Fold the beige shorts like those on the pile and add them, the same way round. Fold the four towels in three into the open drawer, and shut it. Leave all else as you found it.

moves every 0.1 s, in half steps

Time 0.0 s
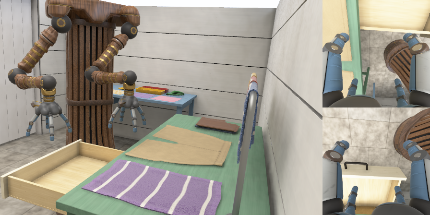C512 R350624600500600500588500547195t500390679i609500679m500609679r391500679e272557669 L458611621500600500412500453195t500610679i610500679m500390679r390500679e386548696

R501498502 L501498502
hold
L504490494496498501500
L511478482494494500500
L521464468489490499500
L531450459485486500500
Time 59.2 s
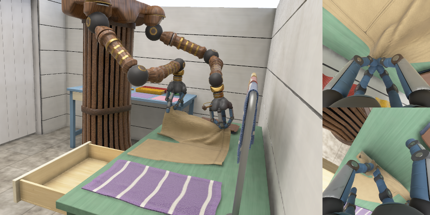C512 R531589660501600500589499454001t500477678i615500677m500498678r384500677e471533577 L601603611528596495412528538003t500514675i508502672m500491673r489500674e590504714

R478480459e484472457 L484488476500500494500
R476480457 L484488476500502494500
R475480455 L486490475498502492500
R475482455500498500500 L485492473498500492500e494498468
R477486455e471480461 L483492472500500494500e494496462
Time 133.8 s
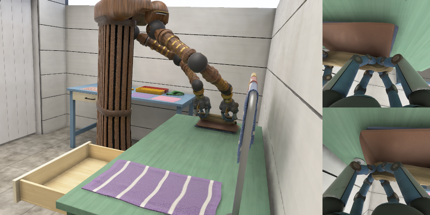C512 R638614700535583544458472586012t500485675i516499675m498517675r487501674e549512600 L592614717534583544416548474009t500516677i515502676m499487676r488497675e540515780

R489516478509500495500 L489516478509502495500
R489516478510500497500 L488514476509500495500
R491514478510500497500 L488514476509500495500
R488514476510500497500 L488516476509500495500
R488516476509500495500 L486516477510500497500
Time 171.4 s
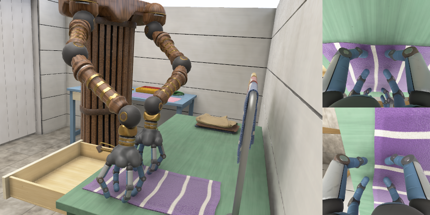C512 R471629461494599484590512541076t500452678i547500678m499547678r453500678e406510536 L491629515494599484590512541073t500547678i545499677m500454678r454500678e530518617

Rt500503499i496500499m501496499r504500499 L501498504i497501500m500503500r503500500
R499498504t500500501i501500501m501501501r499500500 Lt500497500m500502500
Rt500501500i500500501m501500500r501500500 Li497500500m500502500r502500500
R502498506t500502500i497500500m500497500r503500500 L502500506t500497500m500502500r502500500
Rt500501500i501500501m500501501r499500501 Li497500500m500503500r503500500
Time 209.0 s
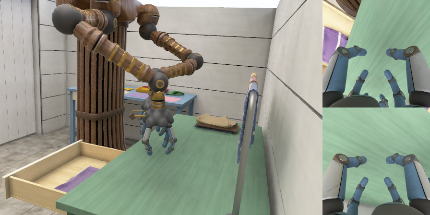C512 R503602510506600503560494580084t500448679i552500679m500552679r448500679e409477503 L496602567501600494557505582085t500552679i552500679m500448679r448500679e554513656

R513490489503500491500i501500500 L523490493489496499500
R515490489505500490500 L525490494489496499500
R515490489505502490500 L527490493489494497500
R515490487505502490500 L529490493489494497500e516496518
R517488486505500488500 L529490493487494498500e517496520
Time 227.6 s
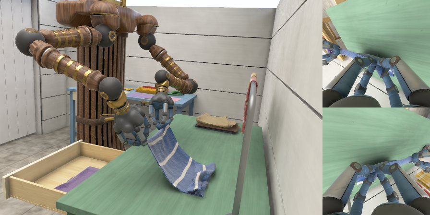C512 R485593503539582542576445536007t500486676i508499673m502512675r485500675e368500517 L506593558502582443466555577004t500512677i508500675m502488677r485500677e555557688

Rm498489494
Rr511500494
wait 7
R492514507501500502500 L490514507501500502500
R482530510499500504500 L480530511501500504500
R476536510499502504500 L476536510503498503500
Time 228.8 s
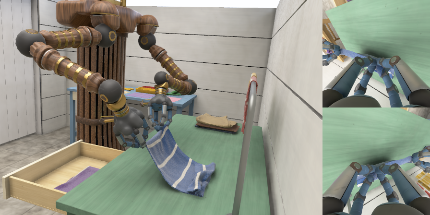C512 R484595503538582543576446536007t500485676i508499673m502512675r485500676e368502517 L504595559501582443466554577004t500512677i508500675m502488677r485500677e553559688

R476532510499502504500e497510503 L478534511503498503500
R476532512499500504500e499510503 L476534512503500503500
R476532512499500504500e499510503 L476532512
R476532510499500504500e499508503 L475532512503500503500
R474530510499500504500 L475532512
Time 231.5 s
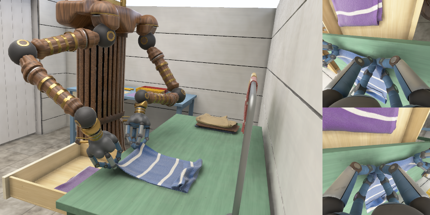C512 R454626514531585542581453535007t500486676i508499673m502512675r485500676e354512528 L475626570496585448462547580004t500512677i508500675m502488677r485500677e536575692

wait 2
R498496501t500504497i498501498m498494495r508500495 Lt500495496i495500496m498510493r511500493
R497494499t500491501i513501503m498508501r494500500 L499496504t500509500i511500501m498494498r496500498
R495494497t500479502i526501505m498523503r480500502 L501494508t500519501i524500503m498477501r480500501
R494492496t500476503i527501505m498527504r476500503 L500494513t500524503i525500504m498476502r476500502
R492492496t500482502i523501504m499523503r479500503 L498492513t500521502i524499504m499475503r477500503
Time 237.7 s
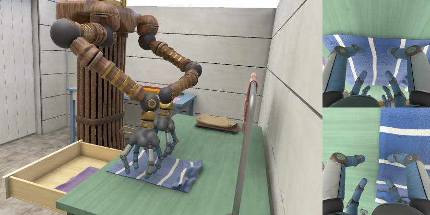C512 R487623496494599484590512541095t500443679i557500679m500557679r443500679e408490503 L506623549494598484590512541094t500557679i557500679m500443679r443500679e553526652

R497518505e506518500 L497520505
R497518505e506518500 L497518505
R496516508e506516500 L496516506
R498514507e506514500 L497514505
R497512505 L497512505
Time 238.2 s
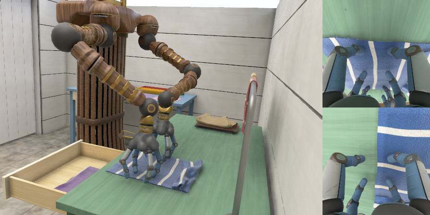C512 R486628497494599484590512541095t500443679i557500679m500557679r443500679e408493503 L506628549494598484590512541094t500557679i557500679m500443679r443500679e552529652

R499506503 L497508505
hold
hold
R499500503t500501500r501500500 Lt500499500
Rt500502500i497500500m500498500r503500499 Lt500498500i497500500m500503500r503500500
R499500504t500504499i494500499m500495499r506500498 L499500504t500495499i494500499m500506499r506500499
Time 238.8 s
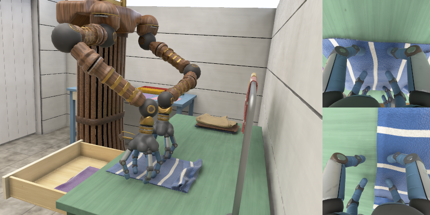C512 R486628497494599484590512541093t500444679i556500679m499557678r445500679e408494503 L506628549494599484591512541092t500556679i555500678m500444679r444500679e551530652

Rt500501500i499500500m501500500r501500500 Lm500507499r506500499
R501500504t500504499i495500499m501495499r505500499 L501502504t500495499i494500499m500506499r506500499
Rt500500501i501500501m501500501r499500501 L501500504
Rt500501500i498501500m500499500r502500500 Lt500497500i496500500m500503500r504500500
R499498504t500503500i495501500m500495500r505500500 L499500504t500497500
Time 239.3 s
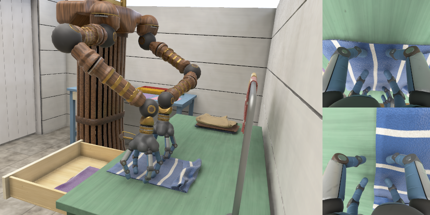C512 R487628497494599484590512541087t500447679i552499678m500553678r448500678e409494503 L506628550494598484590512541079t500550678i548499677m500451678r451500678e551530653

Rt500501500i501501501m500501501r499500501 Lt500497500i497501500m500503500r503500500
R499500504t500503500i497501500m501496500r504500500 L499498504t500497500m500503500
Rt500500501i501500501m501500501r499500501 L499498504m500501500r501500500
R499500504t500501500i498500500m501498500r503500499 L499500504t500498500i498500500m500502500r501500500
R499500504t500504499i494500499m501495499r506500498 L499500504t500499500i499500500m500501500
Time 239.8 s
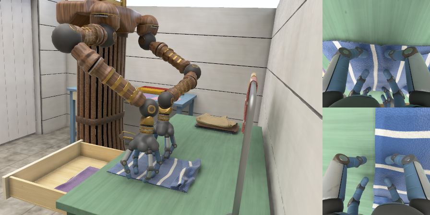C512 R487628498494599484590512541082t500449679i549499678m499550678r451500679e409494503 L506629550494598484590512541073t500547678i545500677m500454678r454500678e552530653

R499500504t500501500i500501500m501500500r501500500 Lt500498500i497500500m500503500r503500500
R501500504t500503499i497501499m501496499r504500499 L500500506t500498500
R501500504t500501500i500501501m500500501r499500501 Lt500498500i497500500m500503500r503500500
R500500506i499501500m500499500r501500500 Lt500498500i497500500m500503500r503500500
Rt500503500i497501500m500497500r503500500 L501500504t500498500
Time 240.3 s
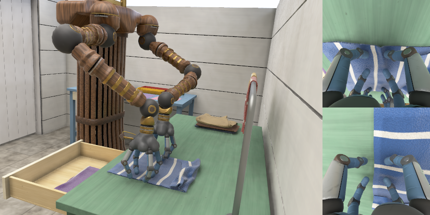C512 R487629498494599484590512541075t500452678i546499678m499547678r453500678e409495503 L506629551494598484590512541066t500544678i542500677m500458678r457500678e552530654

R499500504t500502501i499501501m501498501r501500501 Lt500498500i497500500m500502500r503500500
Rt500502500i497501500m501497500r503500500 L499500504t500498500m500502500
Ri501501501m501500501r500500501 Li499500500m500501500r501500500
Rt500502500i498501500m501498500r503500500 Lt500498500i499500500m500501500r501500500
R499500504t500504499i496501499m501495499r505500498
Rt500503501i498501501m501497501r502500500 L499498504i498501500m500502500r501500500
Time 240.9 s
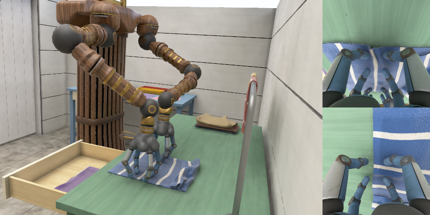C512 R487629499494599484590512541068t500456678i543499678m499544678r457500678e409495503 L506629551494598484590512541061t500541678i540499677m500460678r460500678e552530654

R499500504t500502500i497501500m501497500r504500499 L502500506t500498500r502500500
Ri501500501m501500501r499500501 Li497500500m500503499r503500499
R499500504 Li498500500
Rt500501500i500500501m501499501r500500501 L499498503t500499501i498500500
Rt500503499i497501499m501497499r503500499 Lt500499500m500502500r502500500
R499500504t500501500i500501500m501499500r501500500 L499500504i498500500
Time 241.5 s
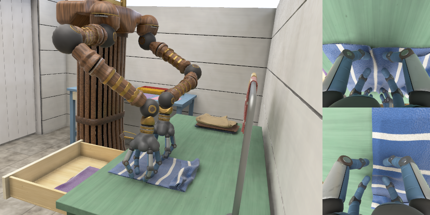C512 R487629499494599484590512541062t500459678i541499678m499541679r459500679e409495503 L507629552494598484590512541055t500538678i537500677m500463677r463500677e553530655

R499500504t500501499i498501499m501497499r503500499 Lt500498500m500502500r502500500
R501500504t500502499i496501499m500495499r505500499 L499500504i498500500
Rt500499501i501501501m500501501r500500501 Lm500502500
R499498504t500502500i497501500m500497499r503500499 Lt500499500r501500500
Rt500502500m500497499r503500499 Lm500500501
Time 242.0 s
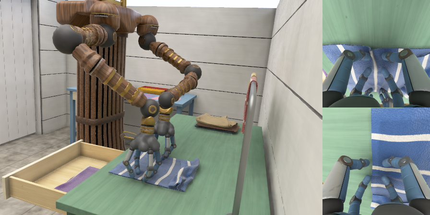C512 R487629500494599484590512541058t500460678i538500678m499538678r462500678e410495503 L507629552494598484590512541051t500536678i535499677m500465677r465500677e553530655

Rt500499500i502500501m501502501r499500500 Lm500501500
Rt500501500i499500500m501498500r503500500 L499500504t500499500i498501500r502500500
R501500504t500500501i501500501m501501501r499500501 Lm500502499
Rt500501500 L499500504t500499500
R499500504t500503499i496500499m500496499r503500499 L499500504t500499500i498500500m500502500r502500500
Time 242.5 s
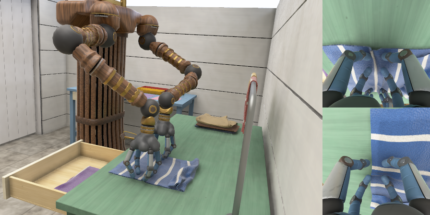C512 R488629500494599484590512541055t500461678i537499678m500536678r464500678e410495503 L507629552494598484590512541048t500535677i533500677m500467677r467500677e553531655

Rt500499500i502501501m500502501r499500501 Lt500499500
Rt500502499i497501499m500498499r504500499 Lt500499500
Rt500502499m500498499 Lt500499500i499500500m500501500r501500500
Rt500503499i497501499
Rt500502500r502500499 L499498503
Rt500498502i502500502m500503502r496500502 Lt500501501i501500501m500499501r499500501
Rt500498501i501500501m500502501r500500501 Li502500501m500498501r498500501
Rt500501500i498500500m500498500r503500500 Lt500500501i500501500m501500500r500500501
R499498504t500499500i502500501m500502501r499500500 L499500504t500498500i498500499m500502499r502500499
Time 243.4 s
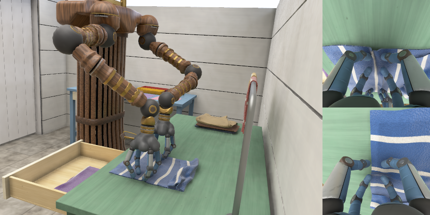C512 R488629500494599484590512541051t500464678i533500677m499534677r468500678e410495503 L507629553494598484590512541046t500533678i532500677m500467677r467500678e553531655

Rt500503500i498500500m500498500r503500499 Lm500503499r503500499
R501500504t500500501i501500502m501501502r498500501 L499500504i497500499m500503499r503500499
R502500506i501500501m501501501r501500500 L499500504t500499500
Rt500503499i496501499m501497499r505500499 L500500506m500502500e499496496
R499500504t500501500i501501501m501502501r499500501 Lt500499500r501500500
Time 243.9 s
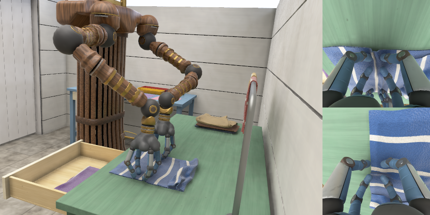C512 R488629501494599484590512541049t500465679i533499678m499533678r468500678e410495503 L507629553494598484590512541040t500530677i529500676m500470676r470500677e554530656

Rt500503499i497501499m501497499r503500499 Li499500500
Rt500500501i501501501m500501501r498500501 Lm500501500r501500500
Rt500501500i500501501r501500500 Lt500499500i499500500m500501500r501500500
Rt500503499i496501499m500497499r505500498
Rt500501500i502501501m501502501r499500500 Li499500500m500501500r501500500
Rt500503499i497501499m501497499r503500499
R499500504t500500501i501500502m501501502r498500502 Li499500500m500501500r501500500
Ri500501500m500500501r500500501 L501500504
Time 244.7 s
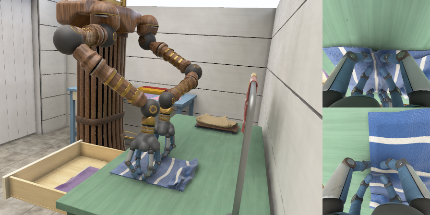C512 R488629501494599484590512541042t500469678i529499678m500531677r471500678e410496503 L507629553494598484590512541037t500529677i528500676m500472677r472500677e554530656

Rt500502499i497501499m500497499r503500499 Lt500499500
R499500504t500502500i500501501m501499501r501500500 L500500506i499500500m500501500r501500500
Rt500502499i498500500m501498499r503500499
Rt500502499i497500499m501497499r504500498
Rt500499501i502501501m501502501r499500501 Li499501500m500501500r501500500
Rt500501500i498501499m501498500r502500499
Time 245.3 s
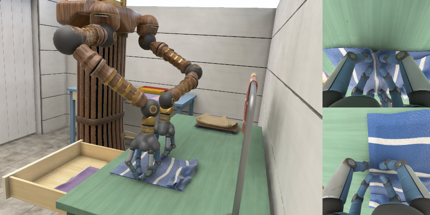C512 R488629501494599484590512541037t500471677i526499677m500528677r474500677e410496503 L507629554494598484590512541034t500527677i526499676m500474677r473500677e554530656

R501498504t500499501i502501502m500502502r498500502
Ri501500501m500501501r500500501
Rt500503499i497500499m500498499r503500499 L501500504
R499500504t500503500i500500501m500499501r501500500 L502500506
Rt500502500i498501500m500498500r503500499 Lt500500501
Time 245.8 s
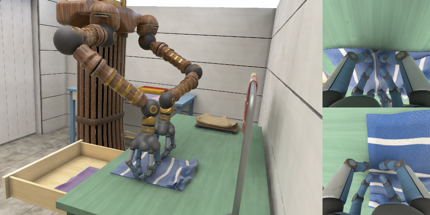C512 R488629502494599484590512541034t500473678i525499677m499527677r474500678e410496503 L508630554494598484590512541033t500527677i526500676m500474677r474500677e554530657

Rt500499501i502501502m501502502r499500501
Rt500499500i501501500m501501500r501500500 Lm500501500r501500500
Rt500502499i497501499m501497499r503500499 Li499500500
R499500504t500501500i502501501m501501501r499500500 Lt500499500
Rt500502500i498501500m501498500r503500499 L499500504m500501500r501500500
Rt500502499i497500499m501497499r503500499 Li499500500
Rr504500499 Li499500500m500501500r501500500
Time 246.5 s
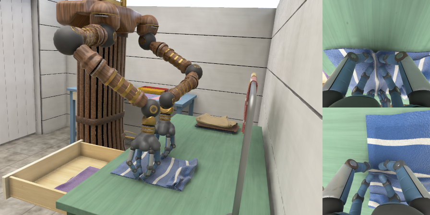C512 R488629502494599484590512541031t500474678i524500677m499525677r476500678e410496503 L508630555494598484590512541030t500525677i525500676m500475677r475500677e555530657

Rt500499500i503500501m501502501r497500501 Lr501500500
Rt500501500i499501500m500499500r501500500
Rt500498502i502501502m500502502r498500502 Lm500501500
R499498504t500502501i500500502m500499502r501500501 Lr501500500
Rt500499501i501500501m500501501 L499500504i499501500
R502500506t500503499i497500499m500496499r505500498 L500500506
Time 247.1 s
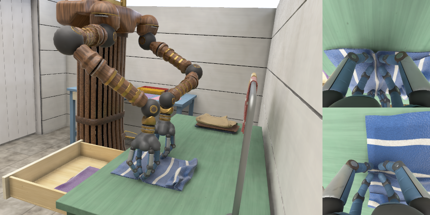C512 R488629502494599484590512541028t500475679i522499678m500523678r477500678e410496503 L508630555494598484590512541028t500525677i524500676m500476677r476500677e555530657

Rt500504500i498501501m500498501r504500500 L500500506
R500500506i498501501m501498501 L500500506t500500501
R500500506t500503501i498501502m501498502r502500502
Rt500504501i498501501m501497501r503500501 L500502506m500501500
R499502504t500502499i497501499m501497499r504500498 Li499500501r501500500
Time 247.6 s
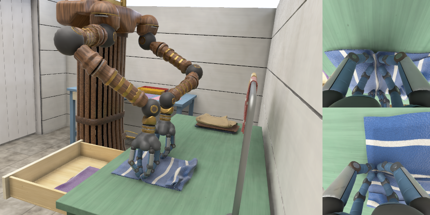C512 R489629503494599484590512541019t500480679i518499679m499519679r481500680e411496503 L508630556494598483590512541026t500523677i523500676m500477677r476500677e555530658

Rt500505497i494501497m501494497r507500496 Lt500500501
Rt500505497i494501497m501493497r508500496 Lm500501500r502500500
Li499501500m500501500
R499500503 Li498501499m500502499
Lt500500501r502500499
Rr505499498
Lm500501500
hold
L499502503i498501500
R498502501 Lm500501500
Lt500501500r502500500
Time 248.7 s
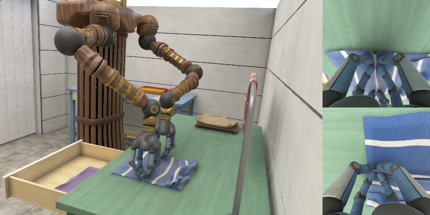C512 R489630504494599484590512541015t500482678i516498677m498516678r484500678e411497503 L508630556494598484590512541021t500521677i520499676m500480676r479500676e555530658

Lt500500499m500501500
Lt500499500
Lt500500501
Lt500500501
Li499501500m500501500
hold
Li498501500
Rt500505498i493502498m502494497r507500497 Lt500499500i497501499m500503499r503500499
Rt500509496i489502495m502489494r511500494 Lt500495498i492501496m500507496r508500496
Rt500510495i487502493m502487493r513500492 Lt500494497i490501495m500509495r510500495
Ri487502493r513499492 Lm500508496
Rt500509495 Lt500496498
Rr513499493
Rm502487493 Lt500496498r505500498
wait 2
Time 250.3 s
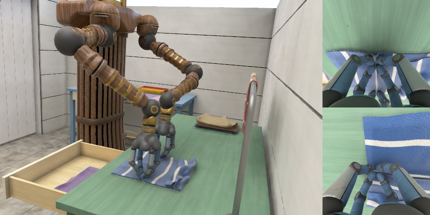C512 R489630504494599484590512541013t500483678i514498677m498516677r485501678e411497503 L508630556494598484590512541012t500517676i516498675m501486674r486500674e555531658

R498484501 L499484503i492502496m499506497
R500468500 L501468502
R500460500e501472497 L503460501
R501460502e501470497 L505460503
R503460501 L503458503t500495498
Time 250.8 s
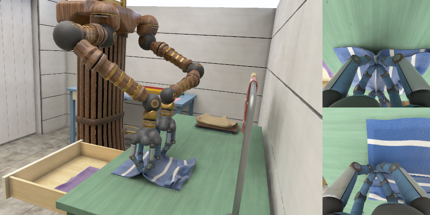C512 R489623503494599484590512541011t500484678i513497677m498515677r485502678e410491503 L509623556494598483590512541011t500517676i515498675m501486674r486500674e558527658

R502462499 L503460501r505500497e507476496
R502460499 L503462501
R500460500 L503462501r506500497
R500462500 L503460501
R503462501 L503458501
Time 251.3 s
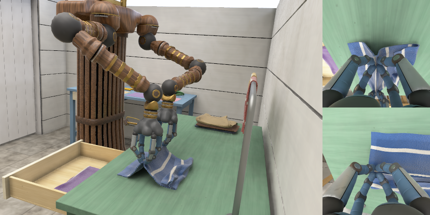C512 R490612503494599484590512541011t500484678i513497677m498515677r485502678e408484503 L510612555494598483590512541011t500517676i515497675m500486674r486500674e560522658

R503460501 L501460504
R502460499e503472501 L501462504e505478496
R500460500 L503460501e504476494
R500460500 L503460501e505478496
R501462502 L503462501
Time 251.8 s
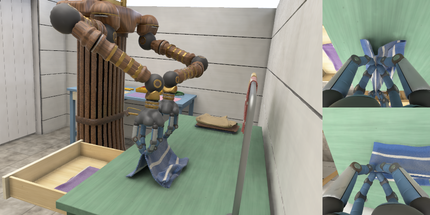C512 R491602503494599484590512541011t500484678i513497677m498515677r485502678e407476503 L510602555494598483590512541011t500517676i515497675m501486674r486500674e562516658

R502460499 L503460501
R501460497 L503460501
R502460499 L503460501
R502460499 L503460501
R502460499e503474503 L503460501
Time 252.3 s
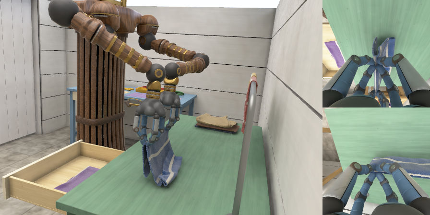C512 R491592502494599484590512541011t500484678i513497677m498515677r485502678e406469504 L511591554494598483590512541010t500517676i515497675m501486674r486500674e564511658

R500462500 L501462502
R499460498 L501460502
R499460498 L501460502e503476495
R501460497 L501460502e503474495
R500462500 L501462502i492503496e500480494
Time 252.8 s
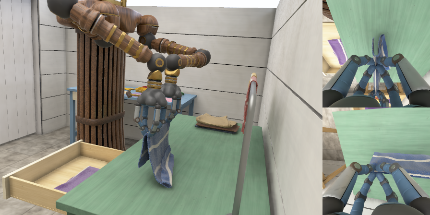C512 R492581501494599484590512541011t500484678i513497677m498515677r485502678e404462506 L512581554494598483590512541010t500516676i515497675m500486674r486500674e565505658

R500460500 L501460502e501480496
R500460500 L499460503
R497460499 L499460503m499506497
R496462499 L499462503
R496462499e498476507 L497460503
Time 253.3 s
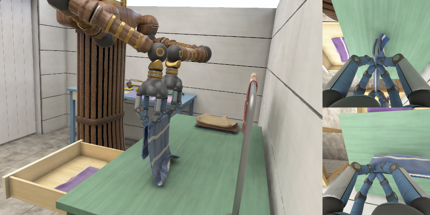C512 R492571500494599484590512541011t500484678i513497677m498515677r485502678e402456508 L512571553494598483590512541010t500517676i515497675m500486674r486500674e566500657

R496460501e498478507 L495462504t500495498
R494460502e486500502 L495462504
R492462501e477518499 L493460504
R490462501e479510500 L491460505i491503496
R488462502 L491462505m500505498r505500498
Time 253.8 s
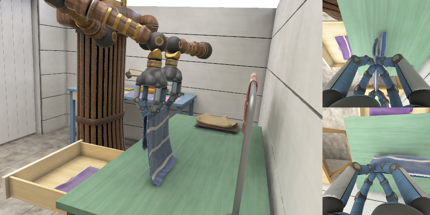C512 R490561500494599484590512541011t500484678i513497677m498515677r485502678e397453510 L510561554494598483590512541007t500516676i515497675m500489673r489500673e566494656

R490460503 L491462505
R489460506 L490460507t500495497
R489460504e487502504 L490460507i491503495
R488462502e479520500 L489462506m500504498e493478492
R488466502e483516499 L489464504e495478491
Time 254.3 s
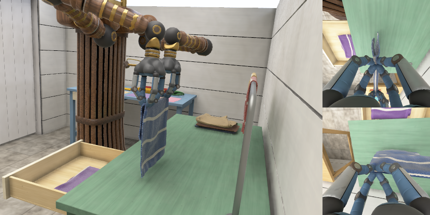C512 R488551501494599484590512541011t500484678i513497677m498515677r485502678e391451512 L508551554494598483590512541006t500516676i515497676m500490673r490500673e565489655

R490478501 L491476505
hold
hold
R501498502
hold
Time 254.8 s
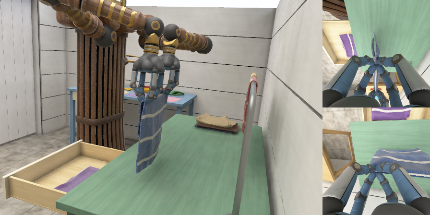C512 R487548501494599484590512541011t500484678i513497677m498515677r485502678e390451512 L507548554494598483590512541006t500516676i515497676m500490673r490501673e565487655

R499498503 B499500496
B498501485
B496503470
B494505456
B492505446
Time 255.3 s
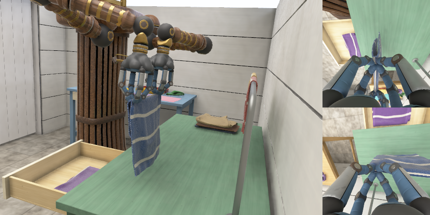C512 R471548498493599485593512533011t500484678i513497677m498515677r486502678e375451518 L496548550492598484593513533006t500516676i514496676m500490673r490501673e562487646

B491506437
B491506431
Lr504499498 B490507427
B490507426
B491507428
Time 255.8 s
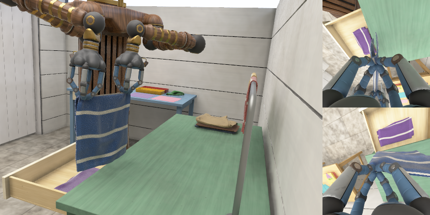C512 R421548500489599487599512508010t500484678i513496677m499515677r486503677e333451543 L457548543489598487599512508006t500515676i514496675m500490673r490501673e547487618

Lt500495498 B491506434
B492506442
B493505452
Lt500494497i492504496 B495503464
Lm501505498 B497501478
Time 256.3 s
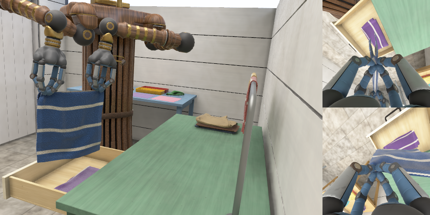C512 R383548510487599489599512488010t500484678i513495677m499514677r487504677e306451570 L428548545487598489599512488006t500515677i513496675m499490674r490501674e530487601

hold
Li492505496
Lr505499497
Li491504495m501505497
hold
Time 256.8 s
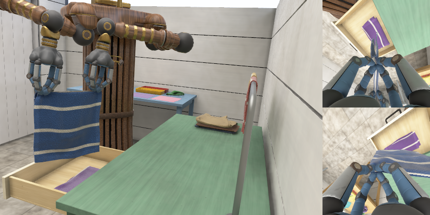C512 R381548510487599490598512487010t500484678i513495677m499514677r487504677e304451572 L426548545486598489598512486006t500516677i513496676m499490674r490501674e529487599

L497496505500502500500
hold
hold
hold
hold
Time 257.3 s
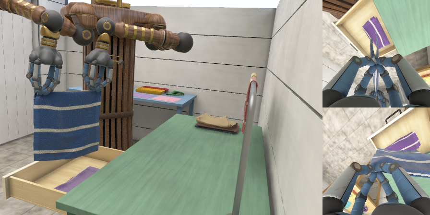C512 R380548510487599490598512487010t500484678i513495677m499514677r487504677e304451572 L426548545486598490598512486006t500516677i513496676m499490674r490501674e529487599

hold
hold
hold
hold
hold
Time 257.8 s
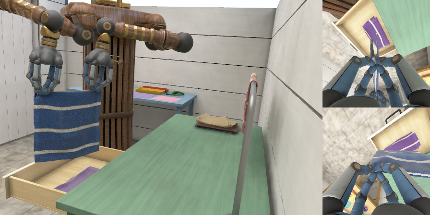C512 R380548510487599490598512487010t500484678i513495677m499514677r487504677e304451572 L426548545486598490598512486006t500516677i513496676m499490674r490501674e529487599

hold
hold
hold
hold
hold
